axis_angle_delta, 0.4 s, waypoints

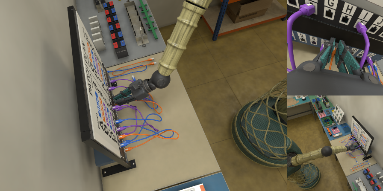R 1001 -418 949, 92 -18 -35, -19 -98 0, 13. Base. Camera 981 39 1757, -11 -46 -88, -89 43 -12

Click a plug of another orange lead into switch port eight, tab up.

position: 0.5 -0.1 -0.1; rotation: -0.19 -0.98 -0.07 1.1; gripper: 0.0
base: 0.0 0.0 0.0
